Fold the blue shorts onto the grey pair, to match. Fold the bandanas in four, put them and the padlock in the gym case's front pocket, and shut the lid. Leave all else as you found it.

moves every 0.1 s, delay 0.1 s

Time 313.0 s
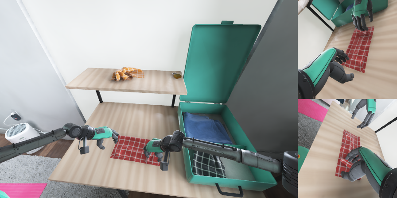C539 R505653318507600497411507544045t515517625i521577625m504577625r488578622l472580609e591575271 L442644333500600500418500443050t514486624i521421625m504421625r487420621l472418609e377564257 E506537

Rr500499500l500499500 L505503502500501500500
R500501501501500499500 L504504502500501500500
L504504502500501500500
R500501500500500499500 L504504501500501500500
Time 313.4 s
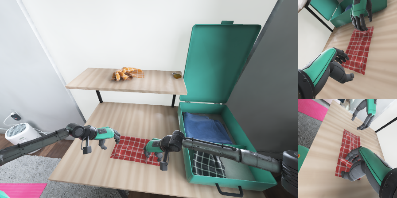C539 R505653319508600498411508544044t515518625i521576625m504577625r488577622l472579609e591575271 L443646333500600500417500445050t514486624i521421625m504421625r487420621l472418609e379566258 E506537

L504503501501501500500
R500500500500500499500 L504503502501501500500
R500500500 L504504502500501500500
R500501500500500499500t500501500r500499500l500499500 L504504502
